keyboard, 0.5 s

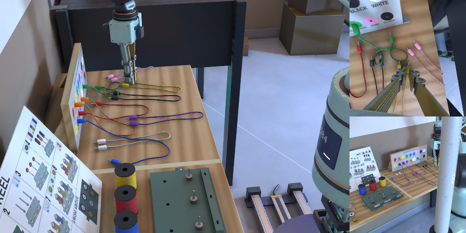R -185 740 1385, -1 100 0, 26 0 97, 11. Base. Camera 766, -1 56 83, 100 2 0

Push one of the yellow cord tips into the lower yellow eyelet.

> a2 r22 s14 q1 x11
